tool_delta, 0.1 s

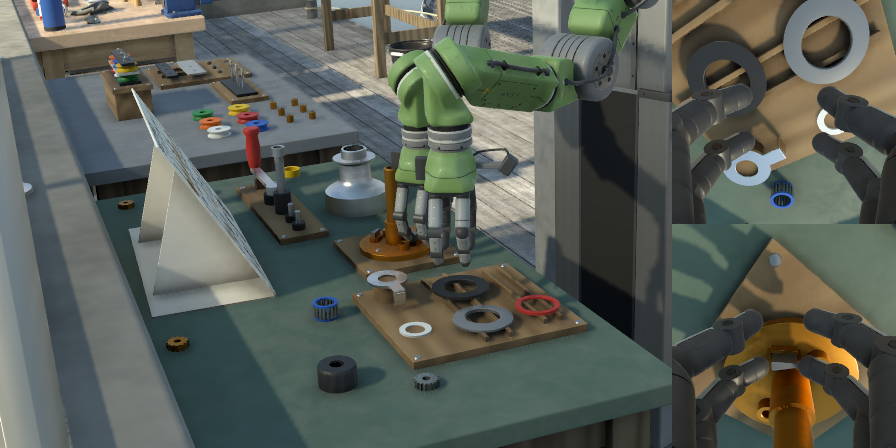R 99 641 1694, 0 100 0, -53 0 -85, 26, tips 18 -21 147, 18 21 147, -18 18 145, -18 -19 146. L 124 576 1450, 0 100 0, -21 0 -98, 42, tips 18 29 147, 18 -29 147, -18 -29 147, -18 29 147. Base. Camera 686, -3 34 94, 100 7 0

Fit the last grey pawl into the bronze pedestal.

R500500500t500501500i500500500m500505502r500499501 L500500500500500500501t500500500i500500500m500500500r500500500 B500500500
